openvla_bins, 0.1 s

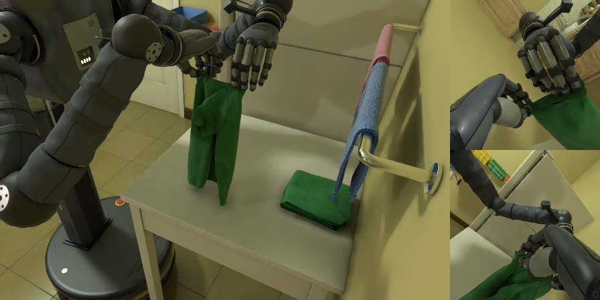R -52 -166 671, 27 46 85, 37 -86 35, 0, tips 15 42 122, 21 56 125, 4 54 125, -12 50 122, -27 52 109. L 33 -137 642, -21 96 19, 28 -13 95, 0, tips 16 -44 122, 21 -58 125, 4 -57 124, -12 -54 122, -27 -56 110. Base. Camera 1422, 4 -79 -61

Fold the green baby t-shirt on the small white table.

126 128 124 130 127 126 0 128 128 128 128 128 128 128 128 128 128 128 128 128 128 128 126 128 125 127 127 128 0 128 128 128 128 128 128 128 128 128 128 128 128 128 128 128 128 128 128
